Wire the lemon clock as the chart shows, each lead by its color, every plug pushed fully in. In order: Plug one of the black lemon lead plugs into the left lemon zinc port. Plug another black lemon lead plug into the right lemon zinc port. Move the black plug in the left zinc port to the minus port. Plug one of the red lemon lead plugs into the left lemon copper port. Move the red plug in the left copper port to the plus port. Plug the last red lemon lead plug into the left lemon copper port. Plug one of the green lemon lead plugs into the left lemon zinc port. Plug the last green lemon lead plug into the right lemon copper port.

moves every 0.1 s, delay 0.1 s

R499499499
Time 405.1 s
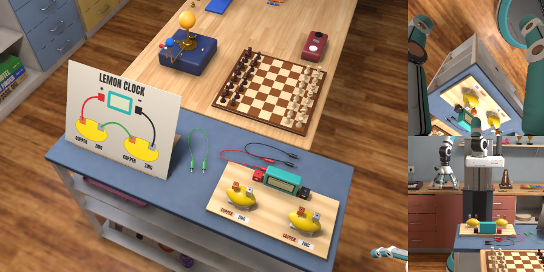C552 R604681295500600500409500542158t500410647i585472647m553573647r447573647l415472647e553537262

Ri502499499l498499499
Ri510497495l490497495
R500499499i519494489l481494489
Ri518494489l482494489
Ri516495489l484495489
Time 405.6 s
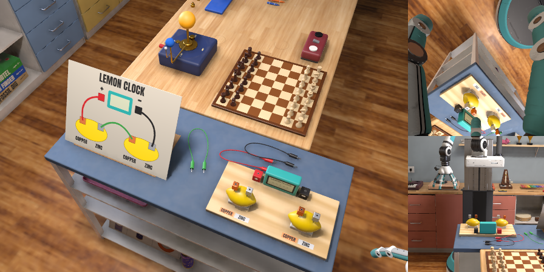C552 R604681295500600500409500542158t500410647i598468640m553573647r447573647l402468640e553537262

Ri512496491l488496491
Ri507498494l493498494
Ri504499496l496499496
hold
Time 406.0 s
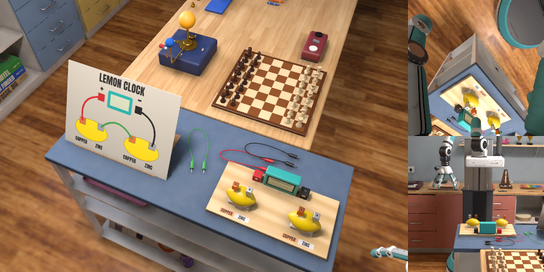C552 R605681295500600500409500542158t500410647i611464630m553573647r447573647l389464630e553537262

R497498503500498500500t500504500m498497500r502497500
R494496509500496500500t500507500m496494500r504494500
R490493517500493500500t500510500m494492500r506492500
R487491524500490500500t500510500m494492500r506492500
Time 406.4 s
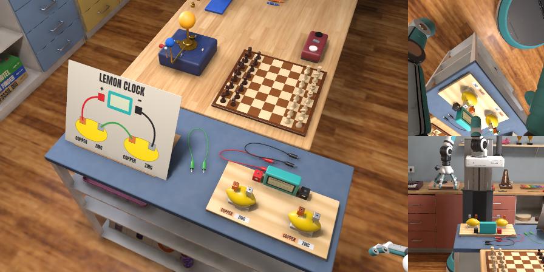C552 R603680298500600500407500538153t500415647i613464629m550568647r450568647l388464629e552537263

R483488532500487501500t500509500m494492500r506492500
R480486538500483501500t500507500m494491500r506491500
R477485544499480501500t500505500m494491500r506491500
R475484548499478502500t500505500m494491500r506491500
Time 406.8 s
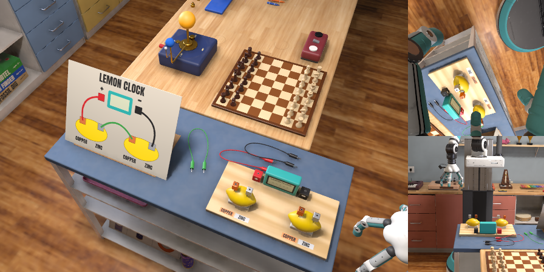C552 R596675313499600499401500517128t500427647i613464629m542558647r458558647l387464629e547536267

R474482550499477502500t500506500m493491500r507491500
R474482550499477503500t500507500m493491500r507491500
R474482550498477503500t500508500m493491500r507491500
R475482551498477503500t500508500m493491500r507491500
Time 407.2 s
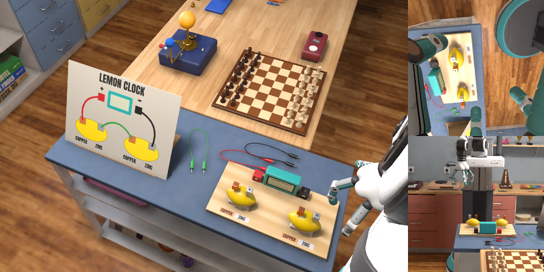C552 R585668335497600496402496483106t500434647i613464629m534547647r466547647l387464629e541537275

R475483551499477503500t500508500m493491500r507491500
R474483550499477503500t500508499m493491497r507490497
R474482550499478502500t500509499m493490493r507490493
R474482550500479502500t500510500m493490490r507490490
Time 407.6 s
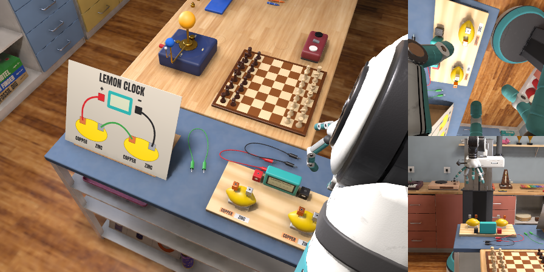C552 R574660357496600491414492450081t500444647i613464629m526537646r474536646l387464629e537542285

R475482550501479502500t500510500m494491488r506491488
R475483549501480502500t500511497m494492492r506492492
R475483549502482501500t500511492m494492495r506492495
R475482549503483500500t500511489m494492499r506492499
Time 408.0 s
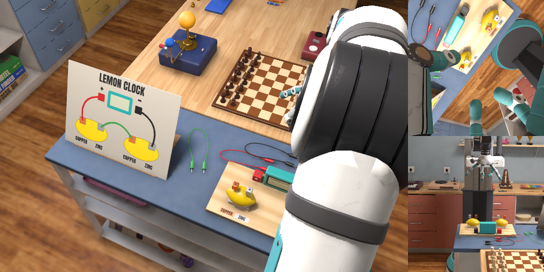C552 R563653380497599490433490427054t500457645i613464629m518525633r482525633l387464629e533550296

R476482547504484500500t500510489m497495499r503495499
R478484543504486500500t500510493m497496500r503496500
R481487536505489500500t500509497r501498500
R484489530505492499500t500507499
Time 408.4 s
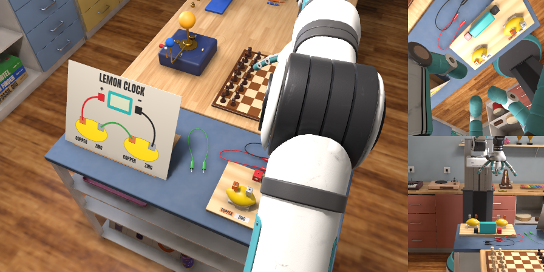C552 R554646400499600494451494413034t500471633i613464629m514519633r486518633l387464629e529560306

R489491522504495499500t500506500
R492493516504496500500t500500499i500500501m498497498r503497498l500500501
R496495508t500502500m501500500r501500500
R499497502501499500500m500501500r500501500
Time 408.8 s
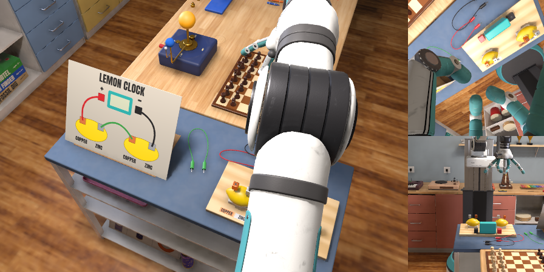C552 R549643410500600500458500409028t500476632i613463629m512517632r488517632l387463629e527567311

R500499499
hold
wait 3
R501498497
R501497496
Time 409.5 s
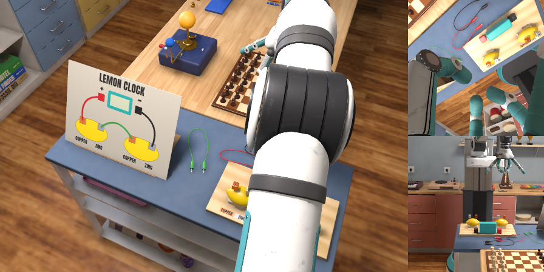C552 R549643411500600500459500409028t500478632i613464630m512518632r487518633l387464630e526567311

hold
R501499498
hold
hold
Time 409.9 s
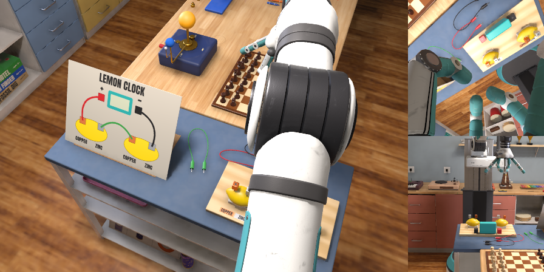C552 R549642410500600500459500409028t500478632i613464630m512518632r487518633l387464630e526567311

B505496500
B514489500
B525480500
B533474500
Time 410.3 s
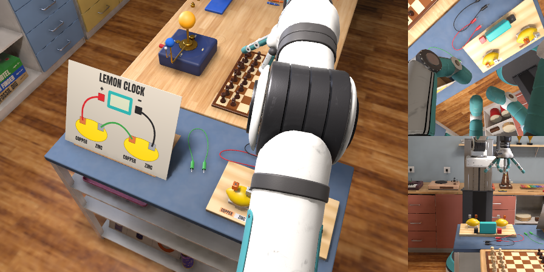C552 R551642411501600500459500409028t500478632i613464630m512518632r487518633l387464630e529567313

B537470499
B537470499
B533474500
B526480500
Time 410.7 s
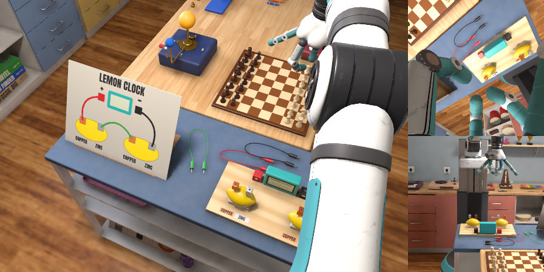C552 R570643420500600500458500409028t500478632i613464630m512518632r487518633l387464630e547567321

B516487500
hold
hold
hold
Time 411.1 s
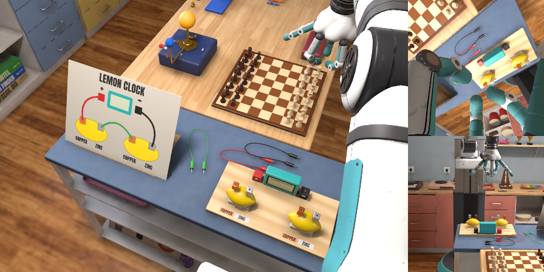C552 R578643425500600500459500409028t500478632i613464630m512518632r487518633l387464630e555566325

hold
hold
hold
hold
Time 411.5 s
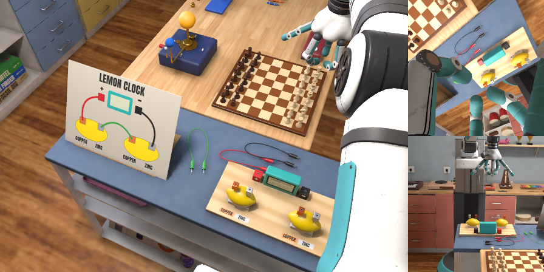C552 R578643424500600500459500409028t500478632i613464630m512518632r487518633l387464630e555567325

hold
hold
hold
hold
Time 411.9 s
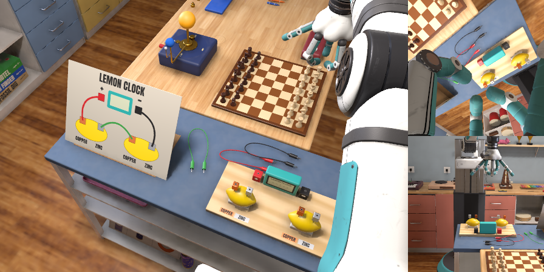C552 R577643424500600500459500409028t500478632i613464630m512518632r487518633l387464630e555567325

R501501498
R501505498e500509501
R501510498e500514501
R500513498e500518501
R500515498e500520501
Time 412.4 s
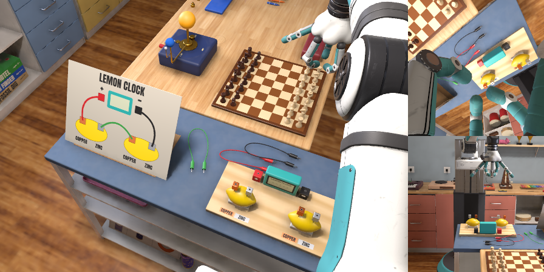C552 R578645424500600500459500409028t500478632i613464630m512518632r487518633l387464630e555569325

R500519498e500523501
R501523498e500525502
R501526498e500526502
R501524498e500525502
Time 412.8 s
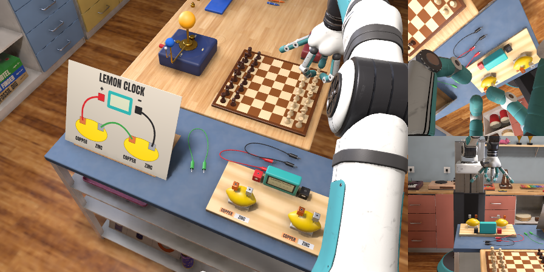C552 R578656424500600500459500409028t500478632i613464630m512518632r487518633l387464630e555580325

R500522498e500524502
R500520498e500524501
R500520499e500525501
R501519499e500524502
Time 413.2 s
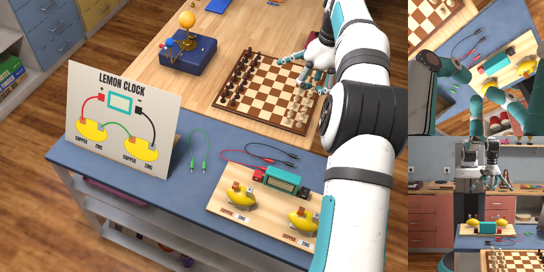C552 R577665424500600500459500409028t500478632i613464630m512518632r487518633l387464630e555587325

R501519498e500523501
R501519498e500523501
R500519498e500523501
R500520498e500524502
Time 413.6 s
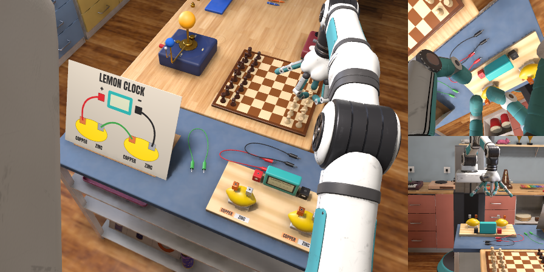C552 R578674424500600500459500409028t500478632i613464630m512518632r487518633l387464630e555597325

R500522498e500525502
R501521499e500525502
R501519499e500523501
R501518498e500522501
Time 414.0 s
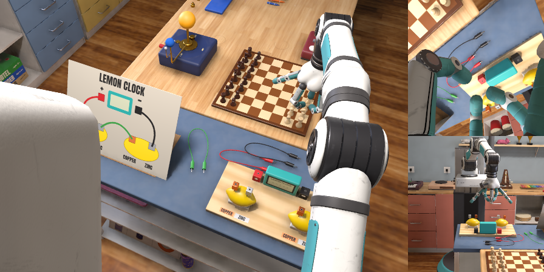C552 R577683424500600500459500409028t500478632i613464630m512518632r487518633l387464630e555606326

R500520498e500523501
R500519498e500523501
R500520499e500524501
R501519499e500524501
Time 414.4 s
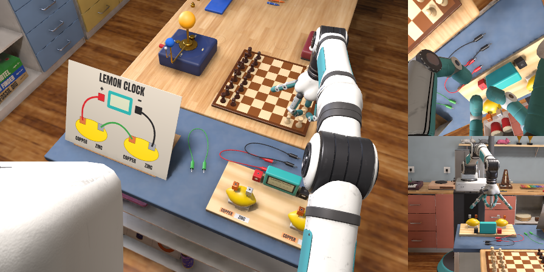C552 R577692424500600500459500409028t500478632i613464630m512518632r487518633l387464630e555615326

R501520498e500524501
R501520498e500524501
R500521498e500524501
R500521499e500524501
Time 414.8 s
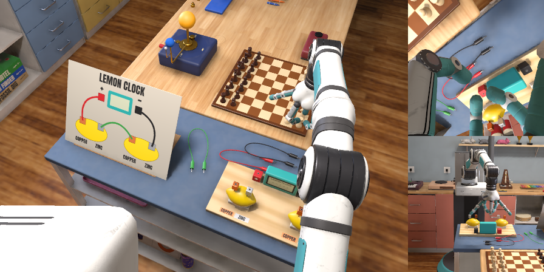C552 R578702424500600500459500409028t500478632i613464630m512518632r487518633l387464630e555626325

R500519499e500523501
R501519498e500523501
R501520498e500524501
R501521498e500524501
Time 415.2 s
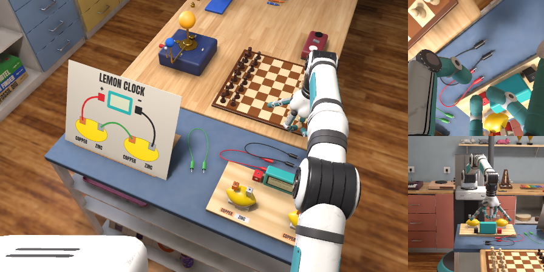C552 R578711424500600500459500409028t500478632i613464630m512518632r487518633l387464630e555636325

R500520499e500524501
R500520499e500524501
R500518499e500523501
R500514498e500521501
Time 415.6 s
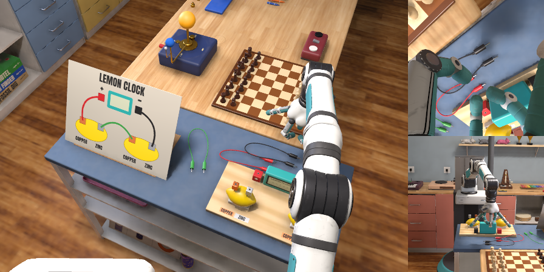C552 R578720424500600500459500409028t500478632i613464630m512518632r487518633l387464630e555643326

R500510498e500518500
R501507498e500512501
R501503499
hold
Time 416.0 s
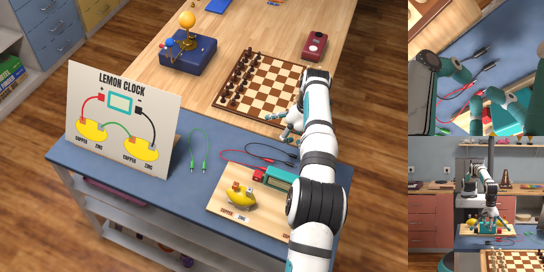C552 R578725424500600500459500409028t500478632i613464630m512518632r487518633l387464630e555649325

hold
hold
R499506495501500500500t500502500m499498500r501498500
R499513491502499499500t500501499m500499499r501499499
R498520487504498499500t500506497i498500502m497495497r503495497l502500502
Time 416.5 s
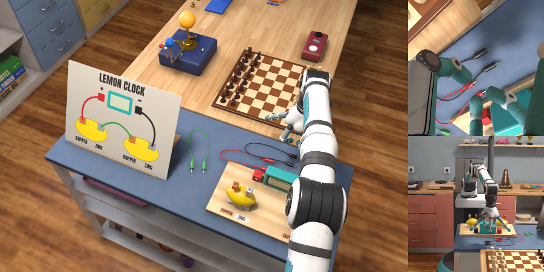C552 R577726424500600500459500409028t500478632i613464630m512518632r487518633l387464630e555648325

R497525484505498498500t500502500i500500499m499498500r501498500l500500499
R497531482506497498500t500503499i499500500m499498499r501498499l501500500
R497534483506497498500t500506497i498501502m496495497r504495497l502501502
R498533487505498498500t500499501i503499497m500501501r500500501l497499497
